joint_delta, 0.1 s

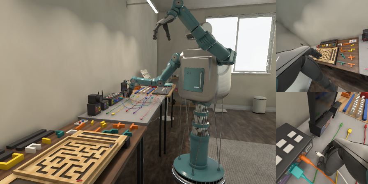R joints 12 36 36 70 10 -81 106, 357 -696 25, 55 2 -84, -64 -64 -43, 0, tips 18 40 105, 18 60 107, 6 45 63. L joints 111 6 -42 63 47 -115 37, 559 99 567, 0 0 -100, -100 0 0, 96, tips 15 12 123, 21 -106 124, 4 -106 125. Torso joints 349. Base. Camera 1324 969 436, -55 -82 -18, -83 56 0

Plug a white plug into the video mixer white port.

R509505494483499521492500t502517488i504482489m500500500 B500500500
